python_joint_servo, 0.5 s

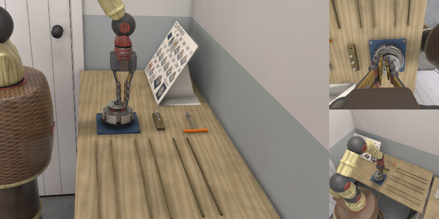R joints -6 -5 54 101 0 30 91, 451 43 937, 0 -1 -100, -100 -10 0, 8. Torso joints 279. Base. Camera 469 -1273 1544, 10 89 -44, 100 -8 6
arm.servo_j([-0.104, -0.094, 0.934, 1.769, -0.008, 0.528, 1.583])
arm.gripper.move(0.008)
torso.move(0.279)
base.move(0.000, 0.000, 0.000)

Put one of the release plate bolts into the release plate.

arm.servo_j([-0.104, -0.093, 0.933, 1.768, -0.010, 0.530, 1.585])
arm.gripper.move(0.018)
